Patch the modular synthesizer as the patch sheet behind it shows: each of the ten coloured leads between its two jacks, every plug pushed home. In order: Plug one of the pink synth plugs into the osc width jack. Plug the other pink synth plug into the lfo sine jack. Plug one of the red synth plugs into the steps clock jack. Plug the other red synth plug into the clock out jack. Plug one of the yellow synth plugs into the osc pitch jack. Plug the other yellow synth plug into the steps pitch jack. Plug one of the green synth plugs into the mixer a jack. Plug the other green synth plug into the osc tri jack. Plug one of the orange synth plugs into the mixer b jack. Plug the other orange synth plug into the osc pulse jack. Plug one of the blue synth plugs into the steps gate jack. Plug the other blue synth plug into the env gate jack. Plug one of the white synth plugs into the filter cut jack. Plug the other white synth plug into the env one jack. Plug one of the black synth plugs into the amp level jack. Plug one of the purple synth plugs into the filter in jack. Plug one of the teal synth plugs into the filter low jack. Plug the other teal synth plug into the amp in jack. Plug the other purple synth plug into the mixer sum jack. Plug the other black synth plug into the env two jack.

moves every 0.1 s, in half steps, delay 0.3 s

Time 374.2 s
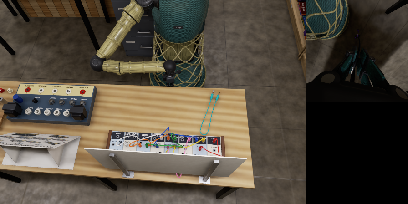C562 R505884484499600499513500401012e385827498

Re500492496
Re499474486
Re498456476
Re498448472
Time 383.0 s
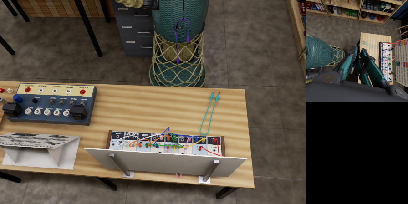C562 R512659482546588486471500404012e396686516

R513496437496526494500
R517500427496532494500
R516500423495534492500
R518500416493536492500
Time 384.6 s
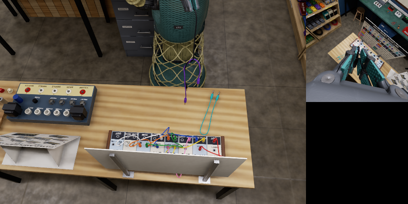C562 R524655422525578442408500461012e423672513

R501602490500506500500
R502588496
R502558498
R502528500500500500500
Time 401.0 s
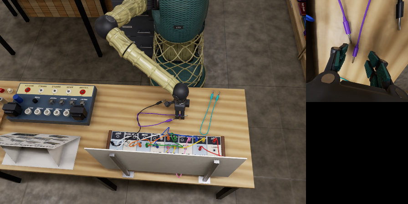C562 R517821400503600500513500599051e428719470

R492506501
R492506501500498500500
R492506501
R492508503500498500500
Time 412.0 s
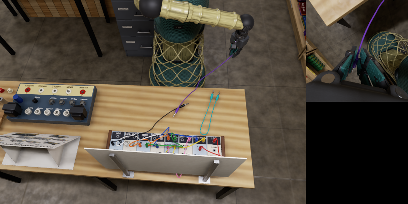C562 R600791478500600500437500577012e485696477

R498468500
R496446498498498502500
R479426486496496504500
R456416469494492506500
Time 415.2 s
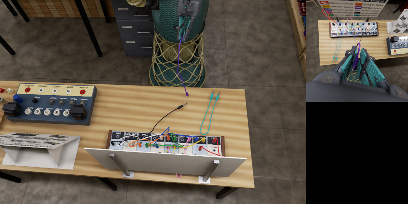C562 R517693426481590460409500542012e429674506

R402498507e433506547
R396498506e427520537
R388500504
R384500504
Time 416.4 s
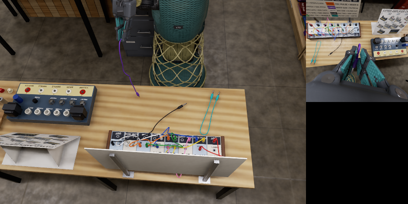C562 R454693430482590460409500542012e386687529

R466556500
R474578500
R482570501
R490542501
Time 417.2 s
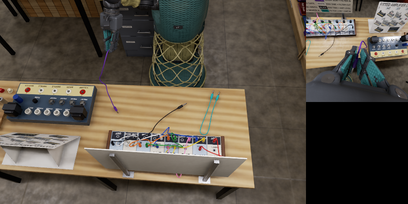C562 R439710430481590461409500542012e372699535

hold
hold
R504498502
hold
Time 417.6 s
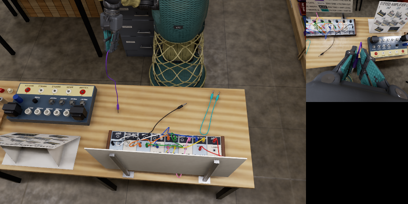C562 R439710430481590461409500542012e372699535

hold
hold
hold
hold
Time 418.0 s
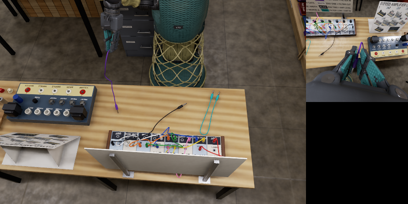C562 R439710431481590461409500542012e372699535

hold
hold
hold
hold
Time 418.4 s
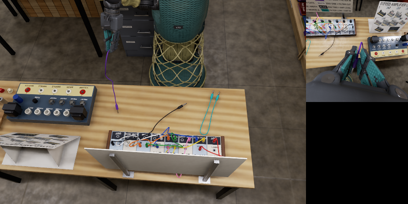C562 R439710431481590461409500542012e372699535

hold
hold
hold
hold
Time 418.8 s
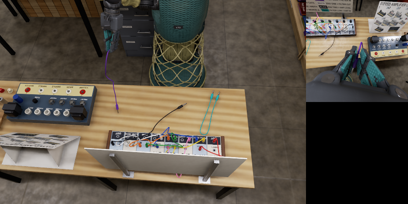C562 R439710431481590461409500542012e372699535

hold
hold
hold
hold
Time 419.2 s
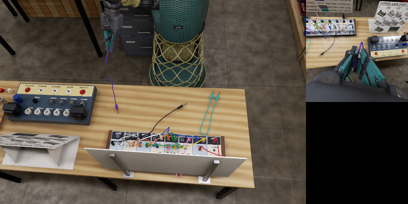C562 R439710431481590461409500542012e372699535

R502504500
R502512500
R502534498e488520495
R503560492496498500500
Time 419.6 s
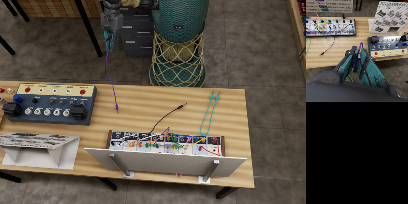C562 R439710431481590461409500542012e372699535

R510586471490496505500
R518596451482492507500
R531598428473488510500
R538594411465484513500
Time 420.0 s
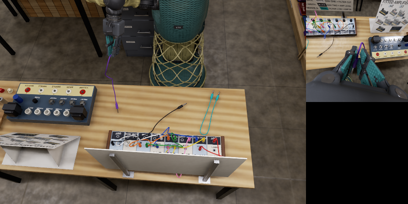C562 R440720429481589458409500541012e369703534

R539590401461484513500e504534452
R541586397461482511500e506540445
R536586395459482511500e506546445
R530586395457482511500
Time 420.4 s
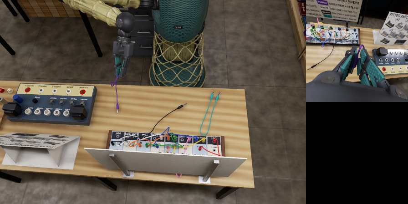C562 R446741412478577440406499533012e369708528

R520588394455480509500
R510588395454480507500
R500588398454480505500
R497588400454482505500
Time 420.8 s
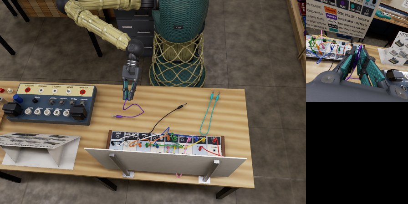C562 R453760390481554418402499522012e371717515

R495584406456482503500
R496582412460482503500
R493576430468486502500
R495568452476490500500
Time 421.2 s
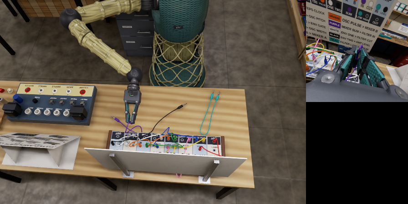C562 R453779367492525403400500508012e372735504

R498554474484494499500
R501540490
R502524496
R502512500
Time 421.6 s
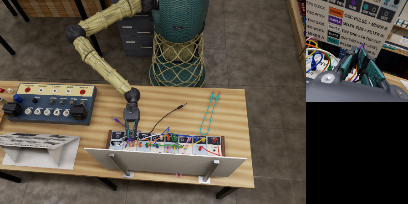C562 R452796354501505400400500499012e373755496

R500506500
hold
hold
hold
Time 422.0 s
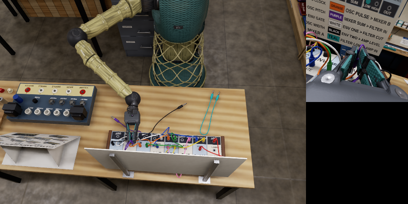C562 R452800353501502400400500499012e373761494

R500500500502500500500
R500500498506500502500
R498502494512500501500
R498504494514500499500
R498504496512500499500
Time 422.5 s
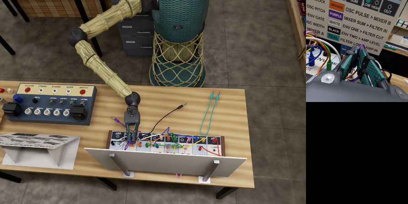C562 R452801353501504400400500499012e373761494

R500508498
R500508498
R500506498
R500504500
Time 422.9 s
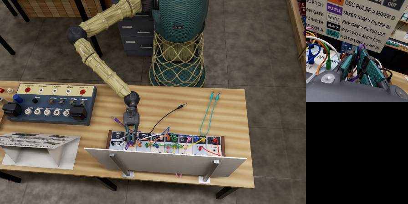C562 R451802352501512401400500499012e374757494

R502504502
R502508502
R502510502498500500500
R500508502496500500500
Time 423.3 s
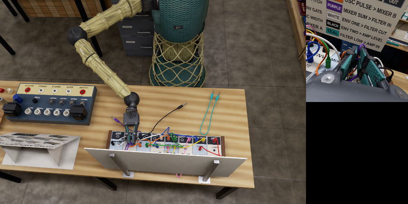C562 R451803352501512401400500499012e374757493

R500506504492500501500
R500504506488500501500
R501506508488500501500
R500506506490500501500
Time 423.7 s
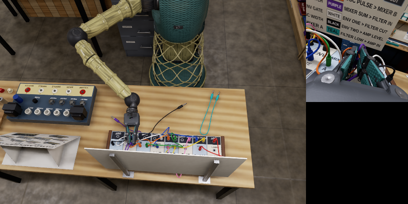C562 R451805352501510401400500499012e374759493

R500508504
R500508502
hold
hold
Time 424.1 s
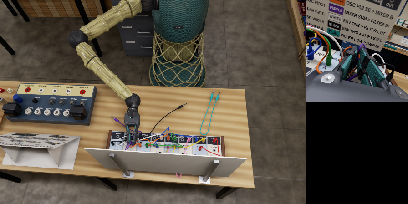C562 R452806353501502400400500499012e373764494

hold
R500508500
R500514500
R500516500
R500514500
R500516500
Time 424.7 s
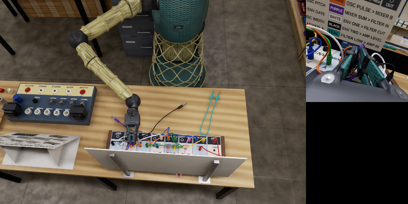C562 R452807354501502400400500499012e373765494

R500520500
R498524500502500500500
R498526500
R500528500
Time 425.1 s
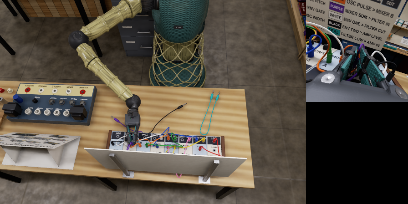C562 R452808354501502400400499499012e373766493

R500524500
R500524500
R500524500
hold
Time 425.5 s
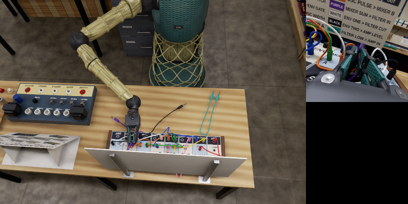C562 R452811354501501400400500499012e374768493

hold
hold
hold
R500512498504500500510
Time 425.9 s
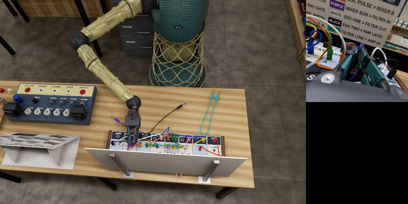C562 R452811354501501400400500499012e374768493

R500502500504500500508
R498490506
R497488516
R501488538
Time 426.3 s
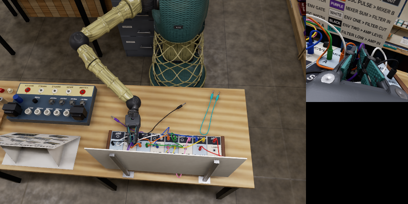C562 R452812354501501400400500499017e374768493

R503490562
R502484576
R500474576500500500513
R500464556
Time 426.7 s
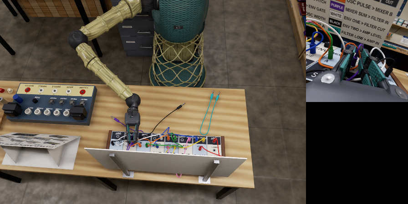C562 R451810358501502400400500499020e371766496

R503458536500500500535
R503464516
R500478504
R500490500
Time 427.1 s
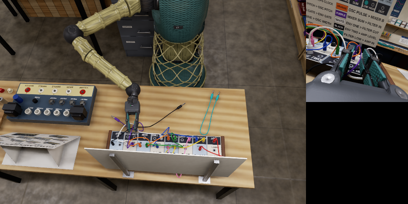C562 R451805373501503400400500499033e364764504

hold
hold
hold
R502490500
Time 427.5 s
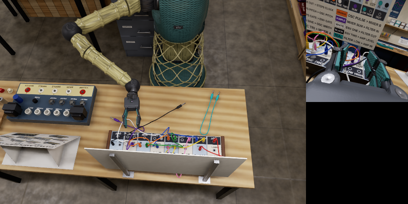C562 R451800375501503400400500499056e363761506

R502476502
R502452504
R503432510504502502500
R504434530512502501500
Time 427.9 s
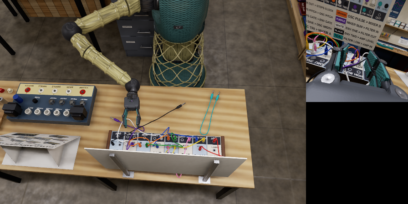C562 R451798375501502400400500499056e363761506

R506450554520504501500
R510474579530508500500
R519492595538510499500
R544502603542510499500
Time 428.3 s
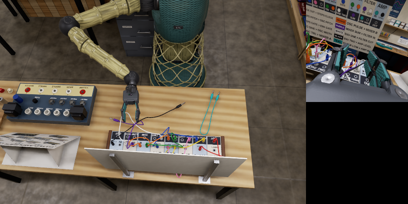C562 R452786379500508400400500500056e362753510

R568504601542510497500e525440488
R593504595542510497500e547436460
R611504590540508497500
R621504586540508497500
